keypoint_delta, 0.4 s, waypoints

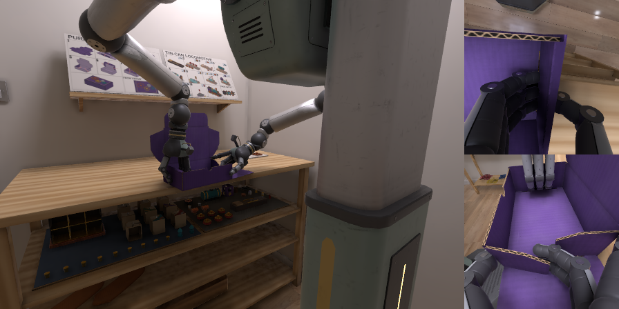R -41 228 912, -71 45 -54, -61 -2 79, 45, tips 0 -67 141, 23 101 131, 0 -4 137, -23 -3 137. L -208 235 782, -10 99 -9, -75 -14 -65, 4, tips 0 12 142, 23 -10 144, 0 -9 144, -23 -9 144. Base. Camera 1059, 0 18 98, 100 -1 0

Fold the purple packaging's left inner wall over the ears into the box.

R498513499510497488494500507t500486497i500506495m500500500r500497500 L498510501504500501497499495t500478488i500508497m500509497r500508497 B500499500
